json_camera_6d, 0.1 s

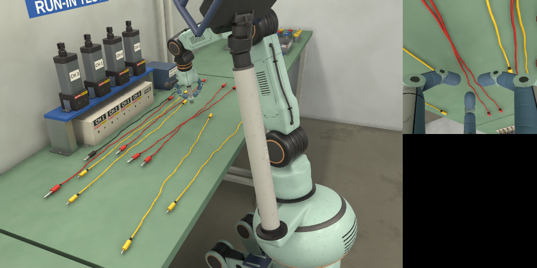R -43 -147 1427, 13 73 67, -14 -65 74, 30, tips 0 -24 133, 19 11 133, -19 11 133. Base. Camera 631, -3 -88 -48
{"arm": {"position": [-0.043, -0.147, 1.427], "rotation": [-0.981, 0.193, -0.016, -0.140, -0.652, 0.745], "gripper": 0.030, "thumb": [0.000, -0.024, 0.133], "index": [0.019, 0.011, 0.133], "middle": [-0.019, 0.011, 0.133]}, "base": [0.000, 0.000, 0.000]}

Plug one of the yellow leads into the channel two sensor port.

{"arm": {"position": [-0.049, -0.153, 1.439], "rotation": [-0.983, 0.023, 0.180, 0.112, -0.703, 0.702], "gripper": 0.028, "thumb": [0.000, -0.022, 0.133], "index": [0.019, 0.011, 0.133], "middle": [-0.019, 0.011, 0.133]}, "base": [0.000, 0.000, 0.000]}
